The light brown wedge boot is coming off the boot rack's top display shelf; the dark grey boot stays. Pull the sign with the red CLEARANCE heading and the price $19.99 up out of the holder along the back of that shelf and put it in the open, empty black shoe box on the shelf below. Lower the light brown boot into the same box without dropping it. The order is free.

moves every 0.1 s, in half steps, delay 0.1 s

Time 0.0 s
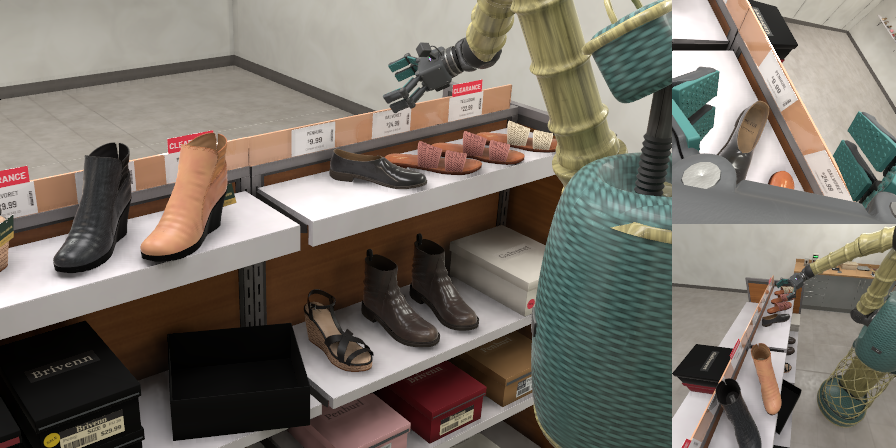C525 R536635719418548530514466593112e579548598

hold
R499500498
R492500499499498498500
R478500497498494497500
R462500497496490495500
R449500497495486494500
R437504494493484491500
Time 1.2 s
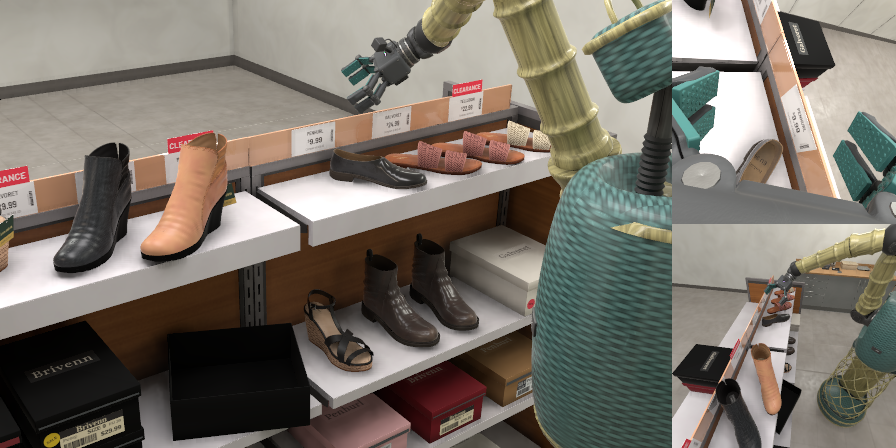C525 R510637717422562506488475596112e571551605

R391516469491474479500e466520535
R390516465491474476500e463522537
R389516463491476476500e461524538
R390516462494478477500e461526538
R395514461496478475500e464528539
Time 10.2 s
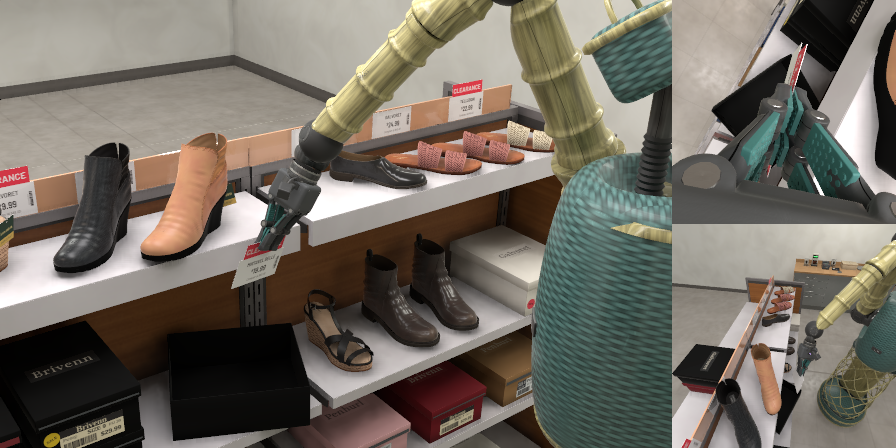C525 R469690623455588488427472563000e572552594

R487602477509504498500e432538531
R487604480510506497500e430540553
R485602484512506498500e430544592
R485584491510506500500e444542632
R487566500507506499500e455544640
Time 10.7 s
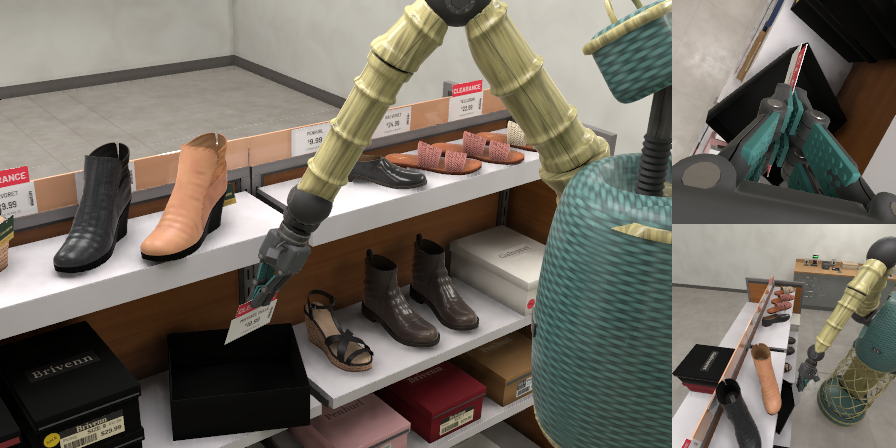C525 R465719617457590499429467563000e552563606

R487556503507506502500e459550619
R484562502510508503500e452562600
R476580509512512503500e437580581
R469594525515514506500e429594559
R464592541519518511500e432596543
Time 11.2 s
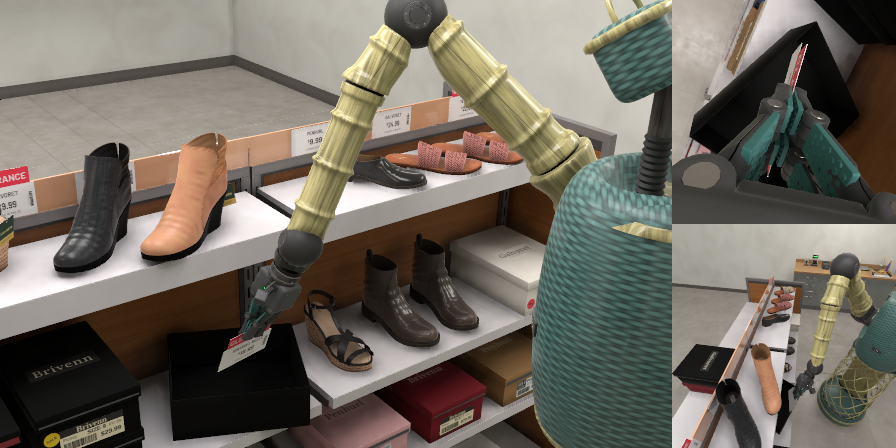C525 R460738619456589511436460565000e538579634

R463582553520520512500e438594531
R463576560520522515500
R463574563518520516500
R465570559517516515500
R470566552516514513500e458580502
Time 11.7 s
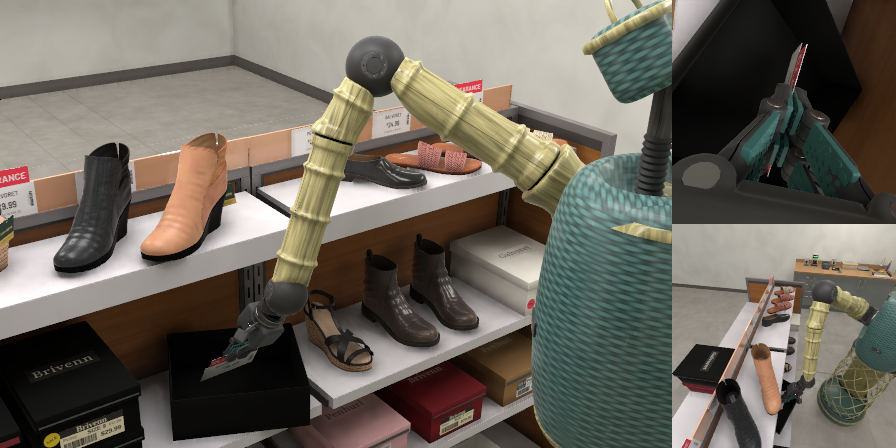C525 R449761635450580534454442567000e521604641

R475560543514512512500e464576503
R482554535510508510500
R486548527508504507500
R489540522507504505500
R492532516
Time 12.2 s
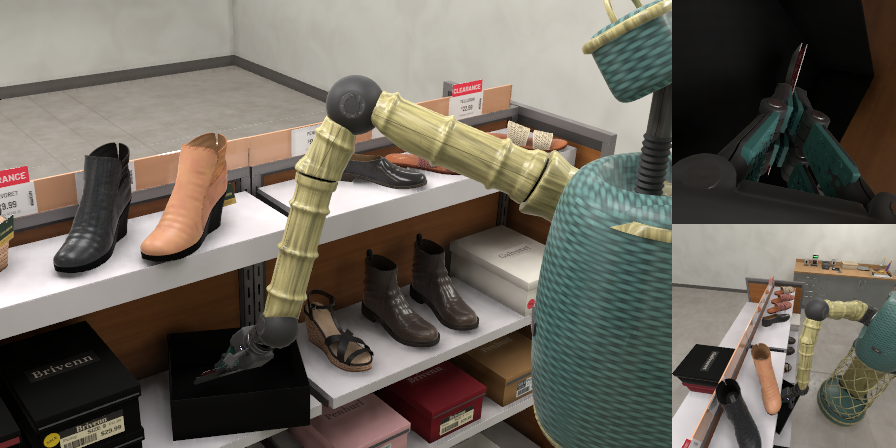C525 R443776645447571546465432564000e512623641

R495522509504500502500
hold
R500500500500500500500
hold
hold
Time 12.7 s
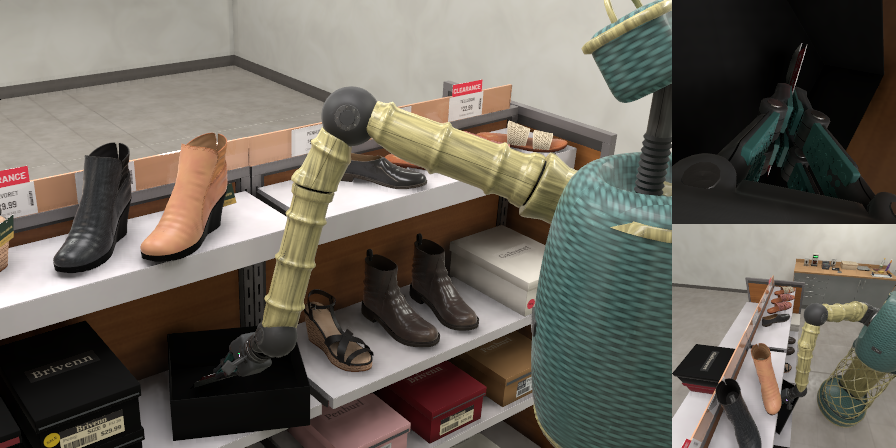C525 R442780647447570548466431563000e510628640

R499500498500500500528
hold
hold
hold
R506490495e504494505
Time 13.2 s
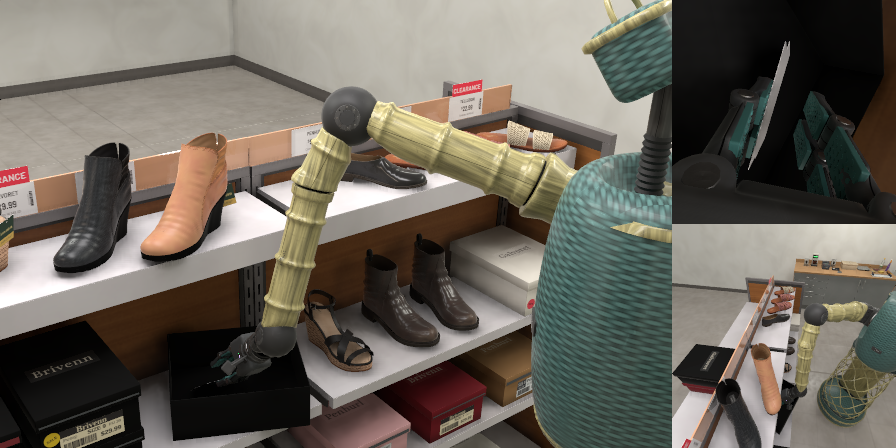C525 R442780647447570548466431563034e510628640

R514474486e509476505
R524456479497496500500
R530442471493494498500
R534430465491490495500e537422511
R536418461487486493500e549410523
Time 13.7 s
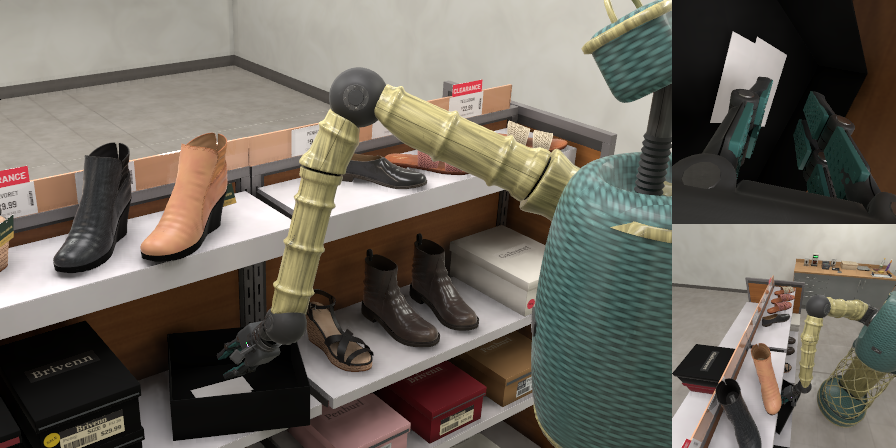C525 R448769641446572544463433564034e514619641

R538412457481484492500e559406532
R536408456478480492500e568406538
R535408457478476492500e576410541
R532406460478476495500e580416543
R530404464478478495504e583418534
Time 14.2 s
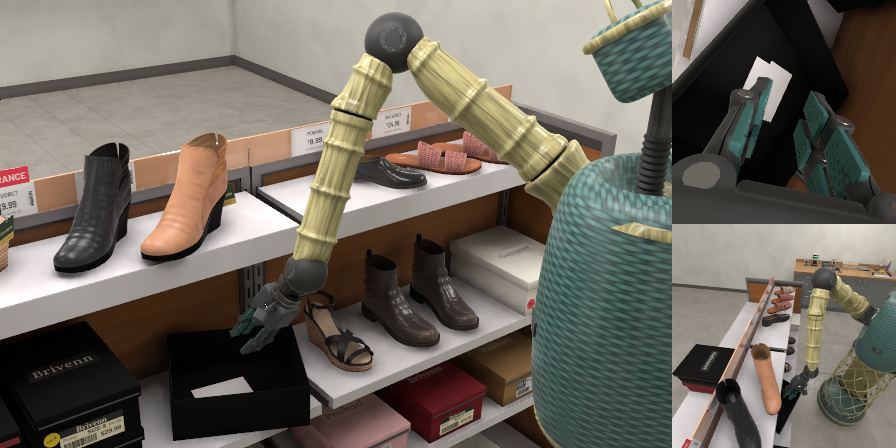C525 R459742628445582518445449566034e535590652

R526400469481478495500
R521396475485480497507
R516394482486484498500
R512394486488486497507
R507392492492488496500
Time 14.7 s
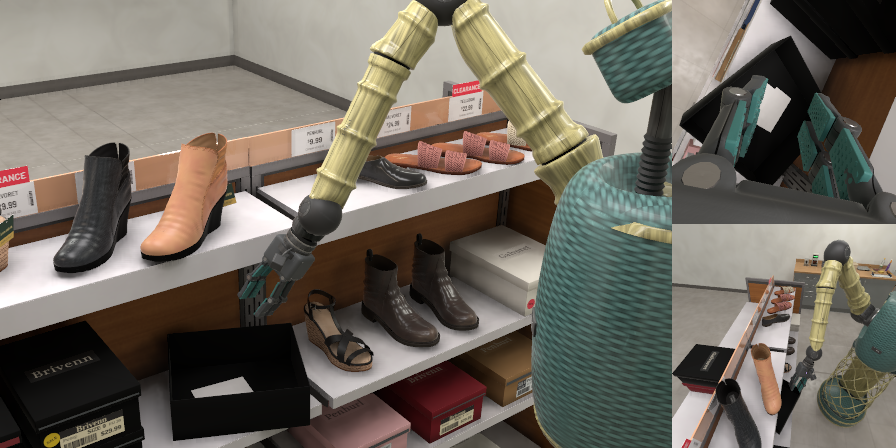C525 R464717623445584498434459563046e553572652

R505392496496490498507
R502390499496492498500
R499392506498492497509
R496394511
R493394513502496499509
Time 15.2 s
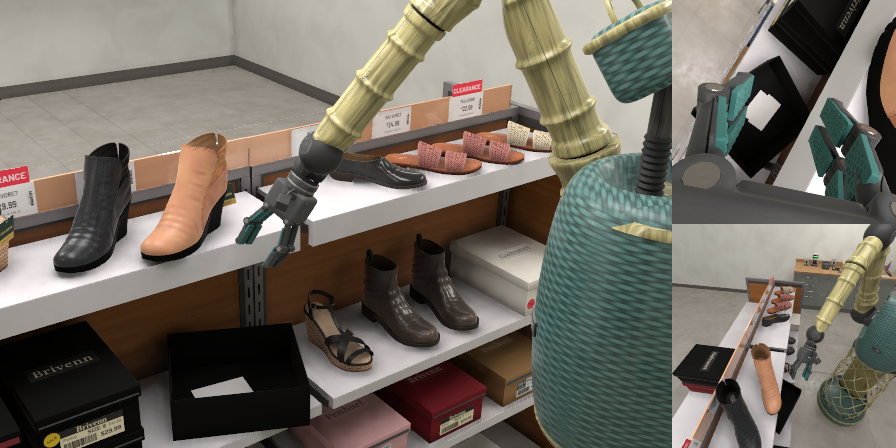C525 R466685623448585490428463558066e576549614

R491394515500496497500e547480409
R489394519500496497509e540486428
R487396523499494496500
R483398526498494494510
R478402533497494492500
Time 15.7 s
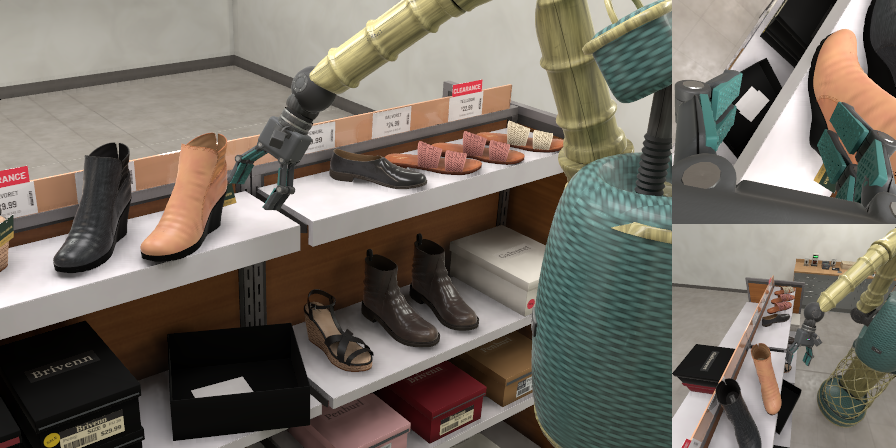C525 R464659628451586487424465555087e585546598

R470410539494492492509
R460422552491490489500
R450438565487488487507
R439458574483488485500e425530583
R434478575479486483504e405546583
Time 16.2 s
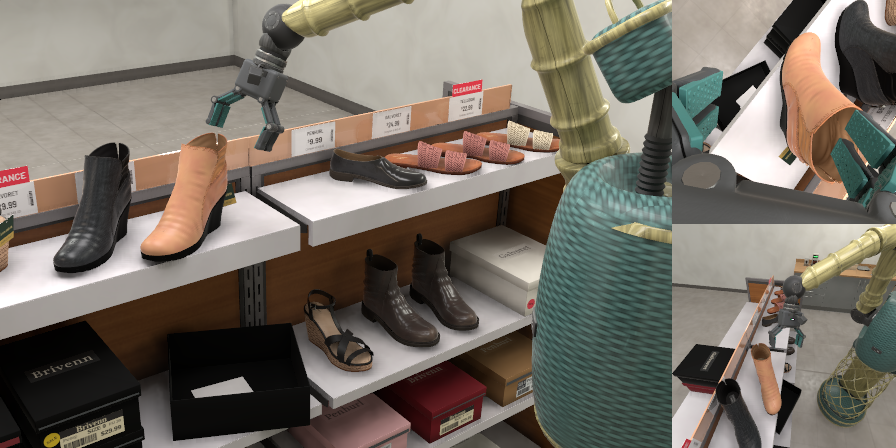C525 R452636644464590474416480550108e575549607

R432496572476484483500e399560598
R436510564478486485500e411564607
R450518553481490489500
R468516533486494496500
R486508511
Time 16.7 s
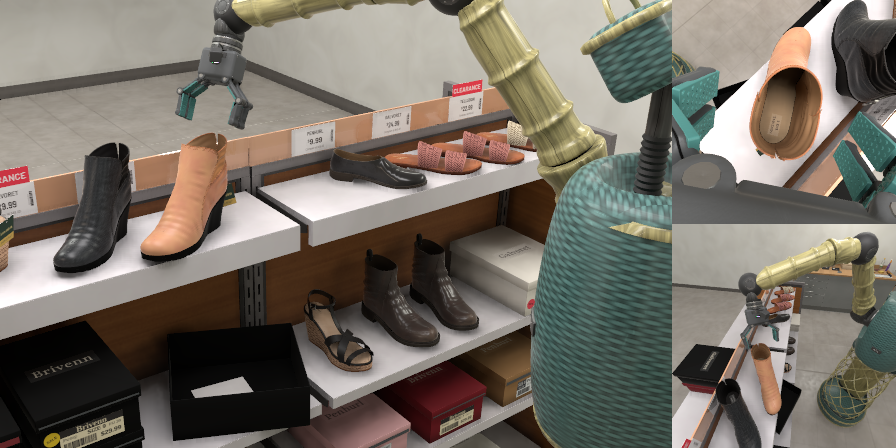C525 R437638660480587455409500542112e554564630

R498500497498498501500
hold
hold
hold
hold
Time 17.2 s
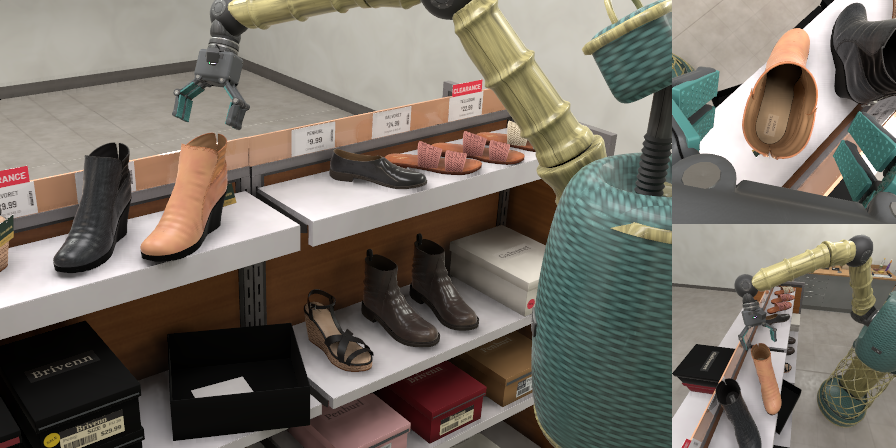C525 R437638660480587455409500541112e553565631

R500500500
R500500500
hold
hold
R496520495500502500500
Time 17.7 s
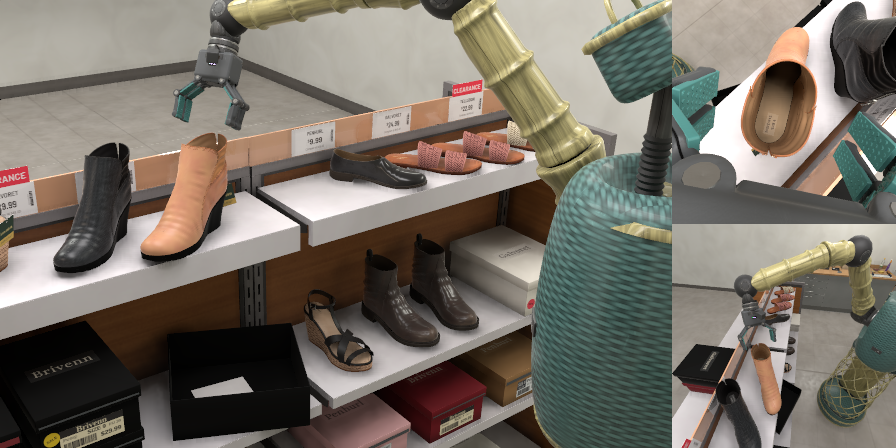C525 R437638660480587455409500541112e553565632

R494540489500504500500
R493554485
R493556485
R494552487
R496544488
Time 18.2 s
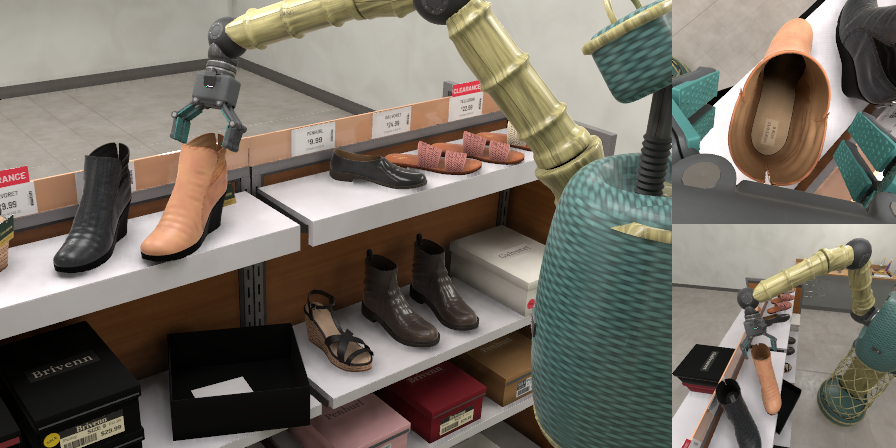C525 R435652657479587455409500542112e549568630

R498534491
R498524494
R499512496
hold
hold
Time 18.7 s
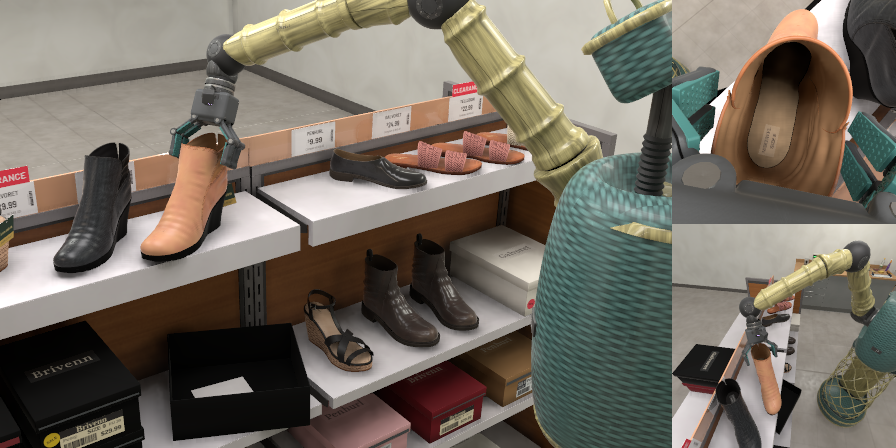C525 R434657656479587455409500542112e547569630

R502500499500500500460
R500500500500500500460
R500500500500500500460
R500500500500500500460
R500500497500502500490
R499500498500500500490
